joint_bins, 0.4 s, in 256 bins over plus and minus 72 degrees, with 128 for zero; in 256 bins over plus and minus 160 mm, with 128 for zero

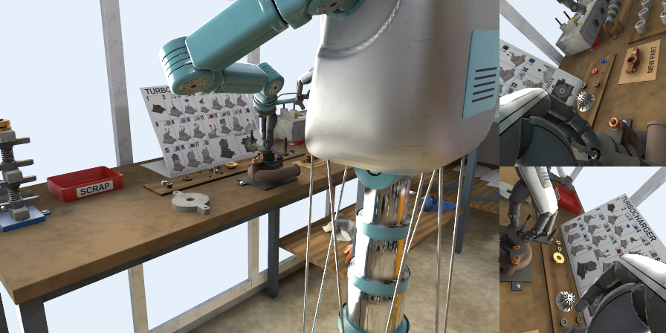R joints 19 46 -20 123 57 -76 -5, 404 -216 202, 0 0 -100, 71 70 0, 11, tips 15 29 124, 15 65 125, 6 44 75. L joints 61 26 -94 110 26 -59 56, 385 -6 117, 1 -1 -100, -75 66 -2, 18, tips 15 -30 124, 24 -63 126, 6 -63 125. Torso joints 455. Base. Camera -413 838 406, 69 -66 -30, -69 -72 0

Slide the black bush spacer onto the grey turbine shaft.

128 128 128 128 128 128 128 29 128 128 128 128 128 128 128 128 128 133 129 132 135 135 121 127 54 128 128 128 128 125 128 128 127 128 128 128 128 128
